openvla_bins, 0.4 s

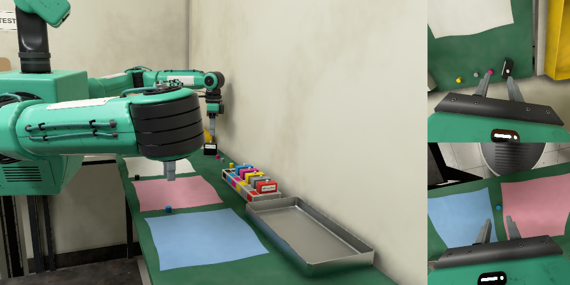R -118 82 942, -2 97 25, -34 -24 91, 34. L -6 -45 1462, -3 97 24, 3 -24 97, 39. Base. Camera 428, 2 -97 -25

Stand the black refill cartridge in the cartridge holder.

128 128 128 128 128 128 79 122 139 148 129 132 129 91 128 128 128
